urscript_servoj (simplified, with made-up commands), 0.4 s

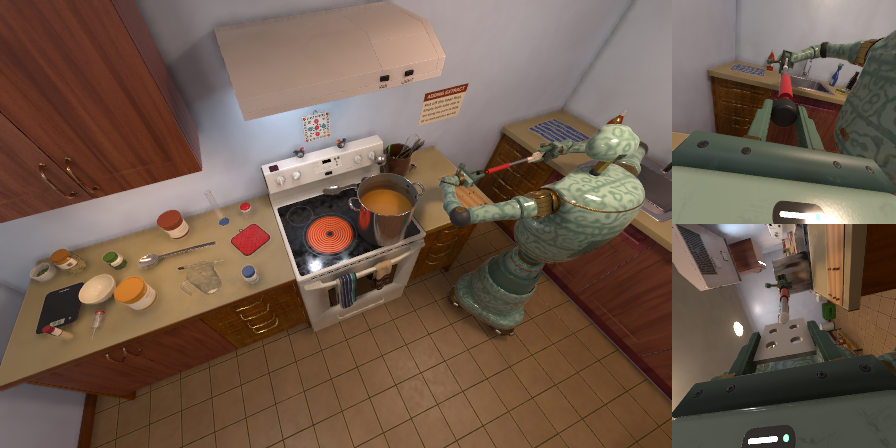R joints 91 73 -108 103 -14 71 -44, 412 -209 210, 0 100 -1, 0 -1 -100, 63. L joints 55 72 -65 105 -27 68 -120, 413 195 211, 1 -100 0, -100 -1 0, 32. Torso joints 374. Base. Camera -396 1307 1234, 59 -19 -79, -34 -94 -3
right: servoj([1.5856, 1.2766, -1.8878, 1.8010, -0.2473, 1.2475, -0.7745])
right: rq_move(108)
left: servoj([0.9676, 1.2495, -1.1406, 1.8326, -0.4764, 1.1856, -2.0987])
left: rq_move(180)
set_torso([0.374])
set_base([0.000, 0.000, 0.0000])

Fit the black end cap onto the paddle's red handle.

right: servoj([1.5788, 1.2747, -1.8855, 1.7978, -0.2382, 1.2559, -0.7877])
right: rq_move(131)
left: servoj([0.9661, 1.2440, -1.1403, 1.8468, -0.4736, 1.1628, -2.0884])
left: rq_move(253)
